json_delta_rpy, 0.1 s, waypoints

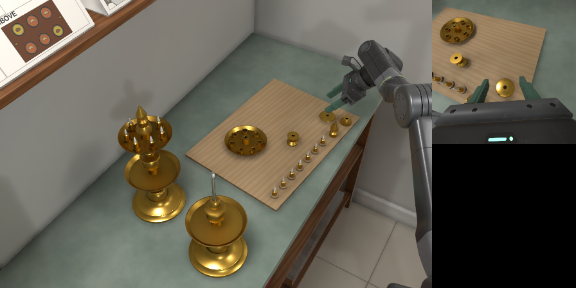R 426 -684 880, 64 6 -77, 9 -100 0, 67. Base. Camera 346 550 1912, 26 -65 -72, -94 -34 -4

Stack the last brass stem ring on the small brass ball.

{"arm": {"position": {"x": 0.0, "y": 0.2, "z": -49.1}, "rotation": {"roll": 0.1, "pitch": 0.0, "yaw": 0.0}}, "base": {"forward": 0.1, "left": -0.7, "turn_left": 0.0}}
